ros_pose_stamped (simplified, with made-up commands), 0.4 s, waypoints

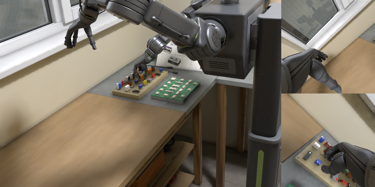R 554 -184 94, -1 0 -100, 100 -1 -1, 21, tips 13 22 104, 20 56 105, 5 57 105, -8 34 55, -18 33 50. L 503 267 416, 0 0 -100, -100 0 0, 81, tips 13 10 103, 18 -89 104, 3 -90 105, -11 -90 102, -24 -88 86. Base. Camera -308 1170 796, 49 -75 -44, -86 -51 -9
right_pose: {position: {x: 0.5542, y: -0.1844, z: 0.0939}, orientation: {x: -0.709, y: -0.705, z: 0.003, w: 0.002}}
right_gripper: {position: 0.0215}
right_thumb: {thumb_x: 0.0128, thumb_y: 0.0224, thumb_z: 0.1042}
right_index: {index_x: 0.0198, index_y: 0.0556, index_z: 0.1051}
right_middle: {middle_x: 0.0054, middle_y: 0.0573, middle_z: 0.1049}
right_ring: {ring_x: -0.0083, ring_y: 0.0337, ring_z: 0.0550}
right_little: {little_x: -0.0182, little_y: 0.0330, little_z: 0.0499}
left_pose: {position: {x: 0.5029, y: 0.2669, z: 0.4157}, orientation: {x: 0.708, y: -0.707, z: 0.000, w: 0.001}}
left_gripper: {position: 0.0806}
left_thumb: {thumb_x: 0.0126, thumb_y: 0.0103, thumb_z: 0.1033}
left_index: {index_x: 0.0177, index_y: -0.0890, index_z: 0.1043}
left_middle: {middle_x: 0.0034, middle_y: -0.0895, middle_z: 0.1052}
left_ring: {ring_x: -0.0106, ring_y: -0.0901, ring_z: 0.1021}
left_little: {little_x: -0.0237, little_y: -0.0879, little_z: 0.0857}
base: {forward: 0.0000, left: 0.0000, turn_left: 0.000}

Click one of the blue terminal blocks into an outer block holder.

right_pose: {position: {x: 0.5616, y: -0.1775, z: 0.0764}, orientation: {x: -0.708, y: -0.707, z: 0.000, w: -0.001}}
right_gripper: {position: 0.0232}
right_thumb: {thumb_x: 0.0128, thumb_y: 0.0217, thumb_z: 0.1046}
right_index: {index_x: 0.0196, index_y: 0.0583, index_z: 0.1056}
right_middle: {middle_x: 0.0054, middle_y: 0.0576, middle_z: 0.1054}
right_ring: {ring_x: -0.0083, ring_y: 0.0329, ring_z: 0.0554}
right_little: {little_x: -0.0179, little_y: 0.0326, little_z: 0.0503}
left_pose: {position: {x: 0.5025, y: 0.2664, z: 0.4160}, orientation: {x: 0.707, y: -0.707, z: 0.000, w: 0.001}}
base: {forward: -0.0004, left: -0.0005, turn_left: 0.000}
